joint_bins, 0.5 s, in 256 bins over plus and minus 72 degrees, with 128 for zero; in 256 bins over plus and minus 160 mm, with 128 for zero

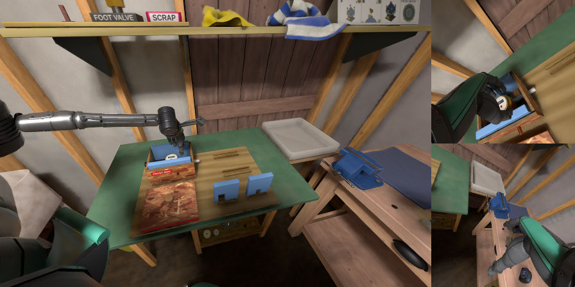R joints 100 104 -89 123 -100 64 -158, 397 -417 275, 0 0 -100, 100 0 0, 96, tips 15 -12 123, 21 106 124, 4 106 125, -13 107 122, -28 104 102. L joints 110 71 -121 114 52 -70 87, 484 348 168, -1 0 -100, -83 -56 0, 44, tips 15 -18 124, 21 -77 126, 4 -77 125, -13 -76 121, -27 -79 109. Torso joints 370. Base. Camera 91 31 571, 73 29 -62, 36 -93 -1

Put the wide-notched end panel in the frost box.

128 128 128 128 128 129 128 255 128 128 128 128 128 128 128 128 128 128 128 128 128 128 128 125 105 131 142 129 111 159 118 128 128 128 128 128 128 128 128 128 128 128 128 128 128 128 126 128 128 128
